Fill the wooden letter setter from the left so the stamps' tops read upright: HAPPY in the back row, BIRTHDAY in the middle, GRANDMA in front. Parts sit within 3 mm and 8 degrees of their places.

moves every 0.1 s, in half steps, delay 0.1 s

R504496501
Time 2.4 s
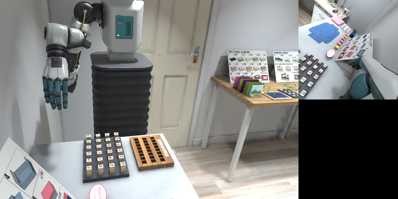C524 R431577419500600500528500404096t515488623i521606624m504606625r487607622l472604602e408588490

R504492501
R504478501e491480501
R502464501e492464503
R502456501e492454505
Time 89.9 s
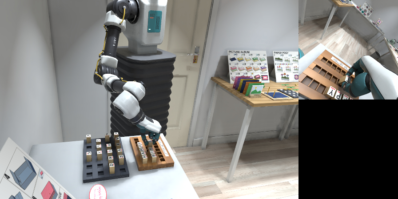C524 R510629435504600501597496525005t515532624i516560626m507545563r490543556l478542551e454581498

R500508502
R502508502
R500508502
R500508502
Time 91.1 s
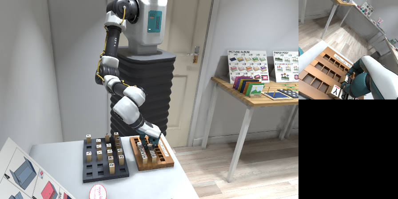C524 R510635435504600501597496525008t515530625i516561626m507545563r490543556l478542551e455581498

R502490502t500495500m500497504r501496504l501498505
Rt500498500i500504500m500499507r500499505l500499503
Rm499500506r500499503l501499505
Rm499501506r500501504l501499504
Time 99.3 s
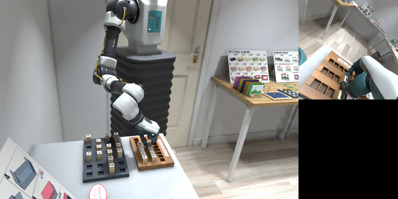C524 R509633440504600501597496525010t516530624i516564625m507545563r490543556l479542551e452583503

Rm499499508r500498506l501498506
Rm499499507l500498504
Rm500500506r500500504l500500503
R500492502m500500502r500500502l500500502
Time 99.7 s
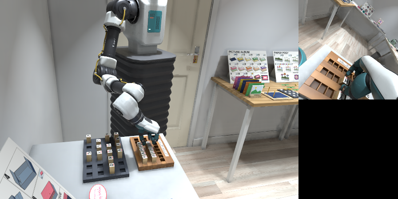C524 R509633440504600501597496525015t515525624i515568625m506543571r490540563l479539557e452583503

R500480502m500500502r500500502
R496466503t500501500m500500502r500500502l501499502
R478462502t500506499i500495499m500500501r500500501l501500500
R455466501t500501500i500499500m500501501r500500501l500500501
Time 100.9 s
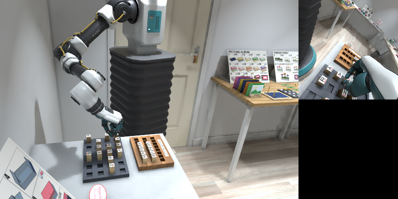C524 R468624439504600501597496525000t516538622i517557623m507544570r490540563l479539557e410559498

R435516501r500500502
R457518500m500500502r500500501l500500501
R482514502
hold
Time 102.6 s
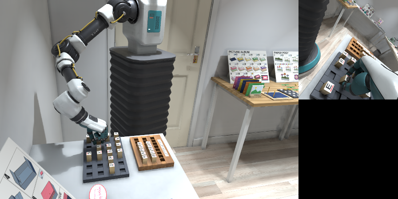C524 R455635439504600501597496525005t515532625i516562626m507544574r490540566l479539559e408557499

Rt501513496m500500497
Rm500500497r500500497l501501497
Ri502489496m500500497r500500497
Rm500500497l500500498
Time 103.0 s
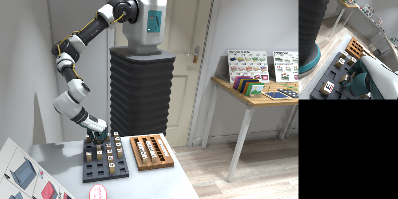C524 R455635439504600501597496525003t515534624i516560625m507544571r490540562l479540556e408557499

Rm500500497r500500497l500500498
hold
Ri501491497m500500497r500501497l500501498
hold
Rm500500497l500501498
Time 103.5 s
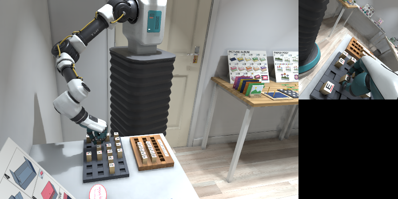C524 R455635439504600501597496525002t515534624i516559625m507544566r491541558l479540553e408557499

Rm500500497r499501499
R502492500
R502482500
R502462502m500501499r500501499l500501500
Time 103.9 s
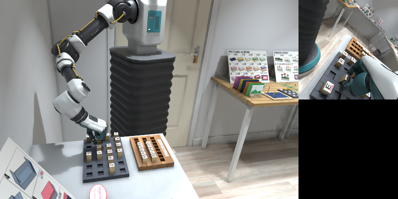C524 R455634439504600501597496525002t515534624i516559625m507544563r490542557l478541551e408557499

R502442502
R515436503
R536440505
R563460510
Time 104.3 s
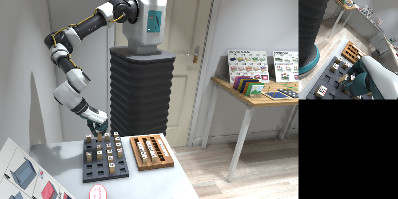C524 R457624439504600501597496525003t515534624i516559625m507545562r490542556l478542551e402547497

R588480513
R608494517
R616496517
R618498517
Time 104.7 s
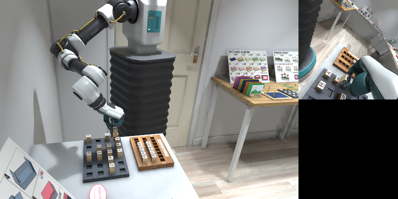C524 R475620442504600501597496525003t515534624i516559625m507545562r490543556l478542551e407555498

R619498515
R611498514
R597496513
R572500512
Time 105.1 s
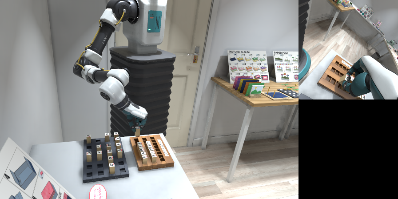C524 R498620445504600501597496525003t515534624i516559625m507545562r490543556l478542551e429575502

R549506509
R526518505
R512530500
R504532497
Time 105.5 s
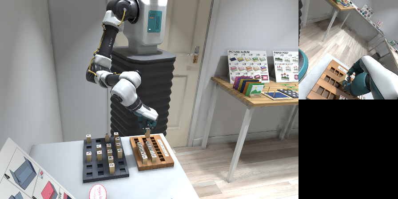C524 R507623446504600501597496525003t515534624i516559625m507545562r490543556l478542551e443582505

R501524496
R502514498
Rt502511496
R502498502
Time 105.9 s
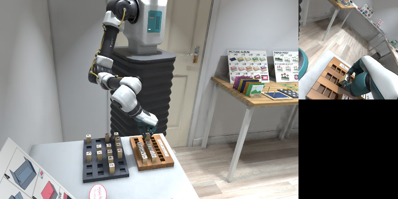C524 R507628445504600501597496525003t515534624i516559625m507545562r490543556l478542551e446583506

hold
hold
R500498502
R502502500498500498500
R502506498496500499500
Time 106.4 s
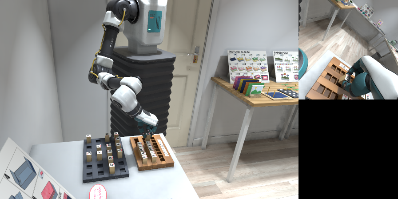C524 R507628445504600501597496525003t516535624i516560625m507545562r490543556l478542551e446583506

R502508498
R502508500
R502508500
R500508502
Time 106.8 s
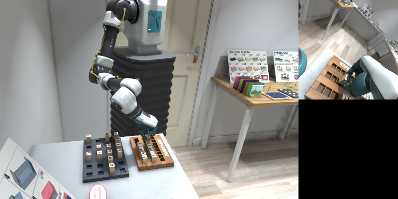C524 R507630445505600499597496525003t516535624i516560625m507545562r490543556l478542551e446583506

R500508502
R500508502
R502508502
R502510502
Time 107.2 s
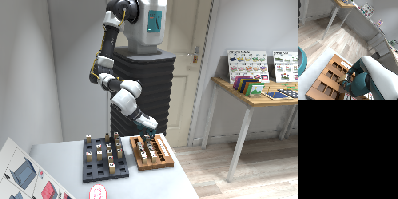C524 R507632444505600499597496525003t516535624i516559625m507545562r490543556l478542551e447583506

R502492502
hold
hold
hold
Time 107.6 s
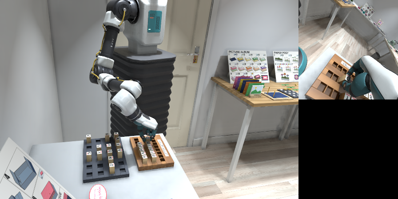C524 R507632444505600499597496525004t516534624i516560625m507545562r490543556l478542551e447583506

hold
hold
R502492502
R502486502
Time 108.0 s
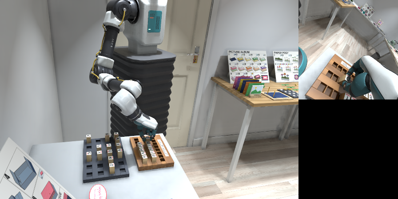C524 R507632445505600499597496525005t516534624i515561625m507545562r490543556l478542551e447583506

R502486502
hold
hold
Rt500511497i502488496
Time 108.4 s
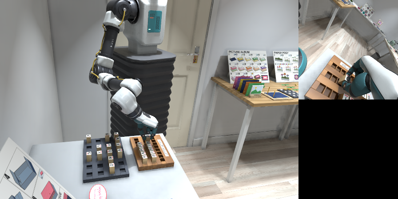C524 R507630445505600499597496525005t516534624i515561625m507545562r490543556l478542551e446583506

hold
hold
hold
R502502502
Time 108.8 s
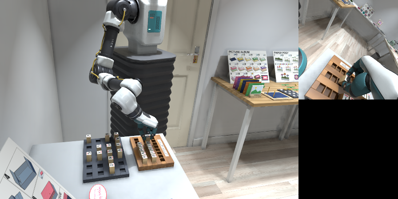C524 R507630445505600499597496525005t515533624i515561625m507545562r490543556l478542551e446583506

R502506502
R502508502
R502508502
R502508502
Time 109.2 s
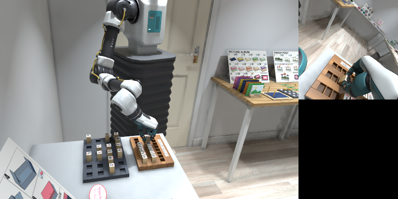C524 R507632445505600499597496525005t515533624i515561625m507545562r490543556l478542551e447584506

R502496502
hold
hold
hold
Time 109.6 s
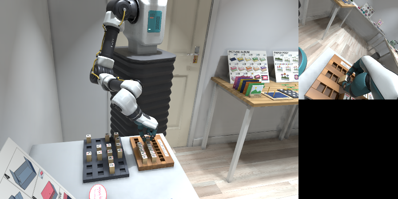C524 R507632444505600499597496525005t515533624i516561625m507545562r490543556l478542551e447584506

hold
R500498502
hold
R500492502
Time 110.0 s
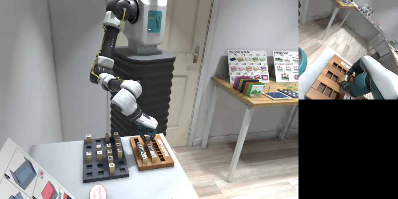C524 R507632445505600499597496525005t515533624i516561625m507545562r490543556l478542551e447584506

R502486502
R502486502
hold
hold
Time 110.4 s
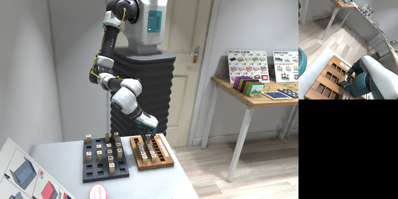C524 R507630445505600499597496525005t515533624i516561625m507545562r490543556l478542551e447583506

R500498502
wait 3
R498500502496500499500
R497504505491502498500
R499506506493502497500
R501506504
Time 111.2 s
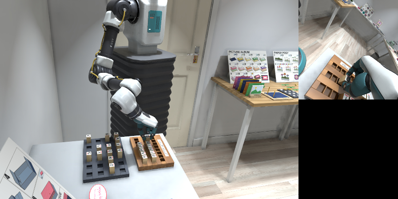C524 R507631445506600497597495524005t515533624i516561625m507545562r490543556l478542551e445584508

R502508502
R502508502
R502506502
R500506502
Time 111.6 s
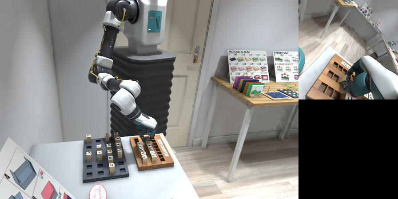C524 R507633445506600496597495524005t515533624i516561625m507545562r490543556l478542551e445584509

R500508502
R502508502t502512497
hold
hold
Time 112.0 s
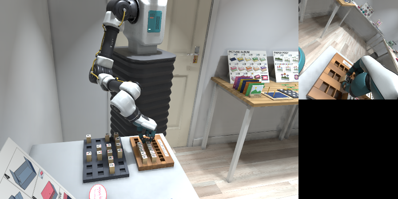C524 R507635445506600496597495524005t515533624i516561625m507545562r490543556l478542551e446584509

R500498502
hold
hold
hold
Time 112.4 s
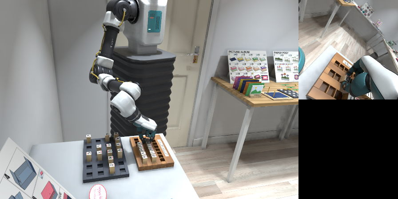C524 R507635445506600496597495524005t515533625i516561625m507545562r490543556l478542551e446584509

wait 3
R500498502t501508498i501493498
R500496502t500501500i500499500
R502490502t500498500i500502500
R504486501t500499500i500501500
R504484501t500498500i500502500
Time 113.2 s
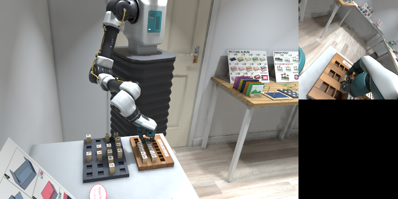C524 R507635445506600496597495524007t515531625i515562626m507545562r490543556l478542551e446584509

R502484502t500496500i500504500
R500480502t500492500i500507500m500499505r500500503l501498503
R498474498t500498500i500501500m500499506r500499504l500499503
R481468486m499500506r500498507l500499504
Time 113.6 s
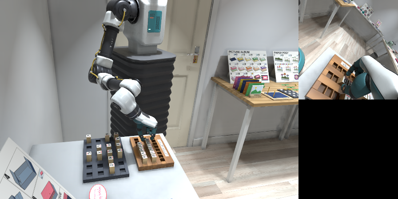C524 R507631445506600495597495524016t515526625i515568625m507544565r490542558l479541553e445584509

R457466470502500502500t500503500m499500506l500499502
R430472449504500501500m500500502r500501503l500500502
R411482434506498501500m500500502r500500502l500500502
R408494429504498501500m500500502r500500502
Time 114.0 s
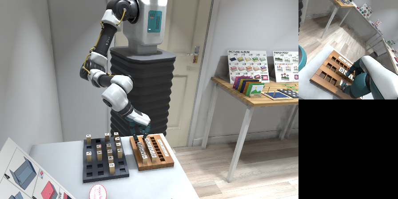C524 R496625438506600497597495524012t515528625i516566625m506544571r490541564l478540556e437579502

R418504437505500503500l500500502
R440514455m500500502
R462518471502500502500m500500502r500499501
R481512487l501499501
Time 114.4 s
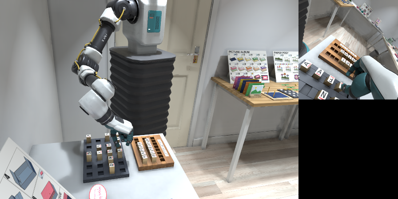C524 R481628426505600501597495524012t515528625i516566625m506544573r490541566l478540558e432570492

Rl501499501
hold
hold
hold
R500510502
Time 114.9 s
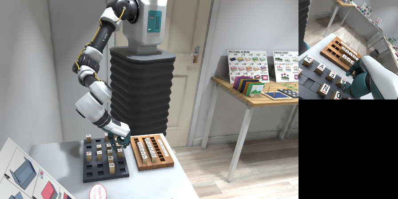C524 R479629425504600501597496525012t515528625i516566625m506544574r490540566l479539559e433570490

R500522502
R502526502
R502520502t500506500i500495500
R500514502
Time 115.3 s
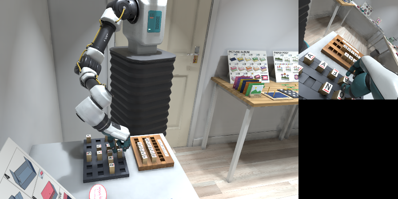C524 R479633425504600501597495525012t515528625i516566625m506544574r490540566l479539559e435571490

R500508502t500506500i500495500
Rt500502499i500498499
Rt501506498i501493498m500500499r500501499
Rt501510497i502490497m500500497r500500497l500500497
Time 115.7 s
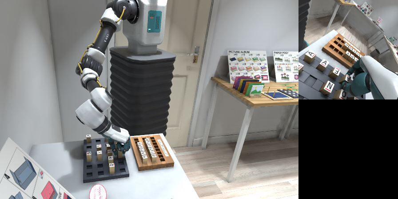C524 R479635424504600501597496525006t515532625i515562626m506544574r490540566l479539559e436571490

Rt501513496i502488496
Rm500500497r500500497l501500497
Rm500500497r500500497l501501498
Rm500500497r500500497l501501498
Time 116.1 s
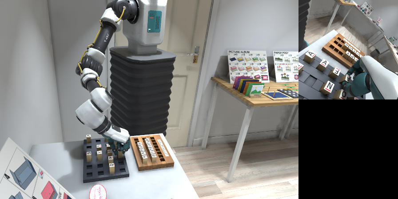C524 R479635424504600501597496525005t515533624i516561625m506544571r490540563l479540556e436571490

Rm500500497r500500497l500500498
R500494502m500500497r500500497l500500498
hold
Rm500500497r500501498l500501498
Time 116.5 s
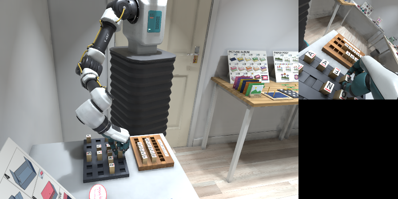C524 R479635424504600501597496525005t515533624i516561625m507544567r490540560l479540554e436571490

hold
Rm500500497r500501498
R502492502
R503482504
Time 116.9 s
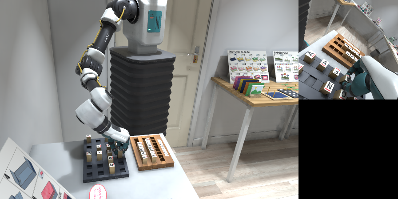C524 R479635424504600501597496525005t515533624i516561625m507544564r491541557l479541552e436571490

R501466504m500501499r499501499l500501499
R500444502
R508434509
R521440522r500502500
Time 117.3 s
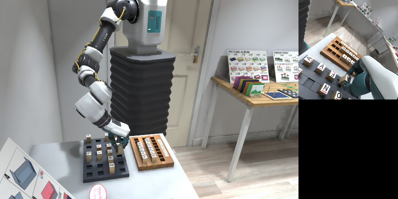C524 R480627424504600501597496524005t515533624i516561625m507545562r490542556l478542551e433570490

R539460543
R557478558
R570492572
R575498577
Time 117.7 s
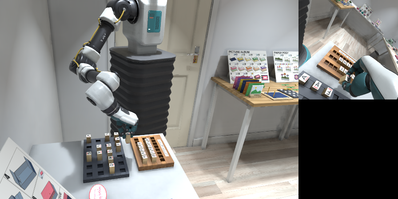C524 R488620434504600501597496525005t515533624i516561625m507545562r490543556l478542551e428570494

R572498575
R564498567
R551500553
R534506536
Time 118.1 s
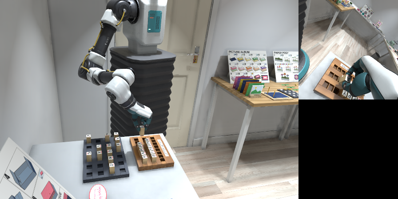C524 R502620448504600501597496524005t515533624i516561625m507545562r490543556l478542551e434579504

R520516518
R509528504
R504532499
R503526495
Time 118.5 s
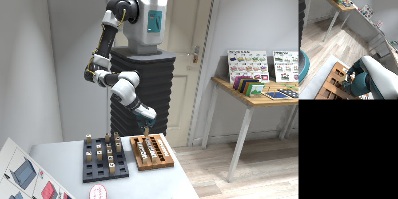C524 R505625451504600501597496524005t515533624i516561625m507545562r490543556l478542551e440583509

R504516497
hold
hold
hold
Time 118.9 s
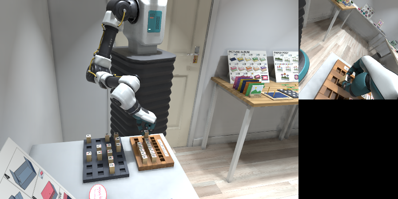C524 R505628451504600501597496525005t515533624i516561625m507545562r490543556l478542551e442583510

R500500500
R500504500
R502508500
R502510500
R502508500
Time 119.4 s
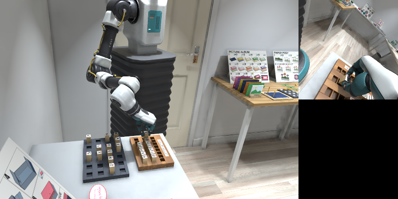C524 R505630450504600501597496525005t515533624i516561625m507545562r490543556l478542551e442584510

R500508502
R500508502
R500510502
R502508502
